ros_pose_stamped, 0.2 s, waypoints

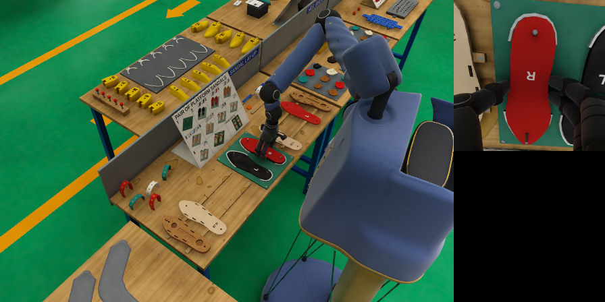R 475 -328 31, 5 -1 -100, 16 99 -1, 63, tips 0 -43 176, 15 41 178, -15 44 178. Base. Camera 52 930 1484, 30 -59 -74, -89 -46 0
pose: {position: {x: 0.4753, y: -0.3279, z: 0.0310}, orientation: {x: 0.080, y: 0.996, z: -0.005, w: 0.027}}
gripper: {position: 0.0629}
thumb: {thumb_x: 0.0000, thumb_y: -0.0433, thumb_z: 0.1762}
index: {index_x: 0.0152, index_y: 0.0407, index_z: 0.1775}
middle: {middle_x: -0.0152, middle_y: 0.0436, middle_z: 0.1783}
base: {forward: 0.0000, left: 0.0000, turn_left: 0.000}

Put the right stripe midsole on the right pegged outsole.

pose: {position: {x: 0.4757, y: -0.3281, z: 0.0306}, orientation: {x: 0.081, y: 0.996, z: -0.006, w: 0.028}}
gripper: {position: 0.0494}
thumb: {thumb_x: 0.0000, thumb_y: -0.0403, thumb_z: 0.1757}
index: {index_x: 0.0152, index_y: 0.0387, index_z: 0.1770}
middle: {middle_x: -0.0152, middle_y: 0.0411, middle_z: 0.1778}
